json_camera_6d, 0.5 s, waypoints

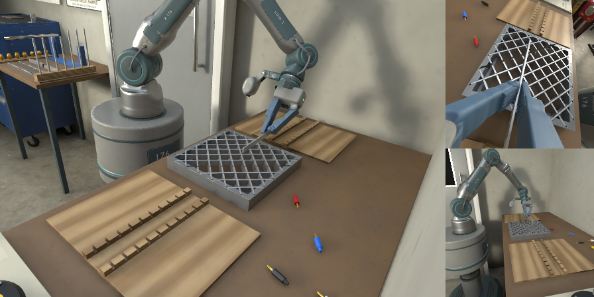R 130 -51 880, -44 89 -10, -81 -34 47, 3. Base. Camera 1273, 6 -88 -47
{"arm": {"position": [0.130, -0.051, 0.880], "rotation": [-0.388, -0.291, -0.874, -0.811, -0.342, 0.474], "gripper": 0.003}, "base": [0.000, 0.000, 0.000]}

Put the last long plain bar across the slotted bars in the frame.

{"arm": {"position": [0.076, -0.014, 0.820], "rotation": [-0.647, -0.451, -0.615, -0.399, -0.487, 0.777], "gripper": 0.000}, "base": [0.000, 0.000, 0.000]}
